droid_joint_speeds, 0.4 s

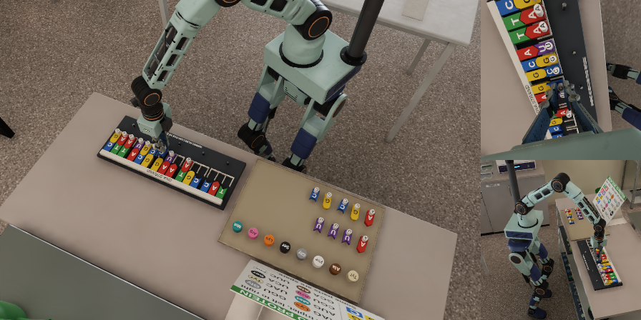R joints 16 47 2 93 -2 40 56, 550 -134 80, 0 0 -100, -93 -36 0, 13. Torso joints 413. Base. Camera 857 513 1188, -36 -33 -87, -71 71 2

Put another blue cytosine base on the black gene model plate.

[-0.01, 0.02, -0.01, 0.00, 0.01, -0.02, 0.02, 0.94, 0.000, 0.000, 0.000, 0.000]
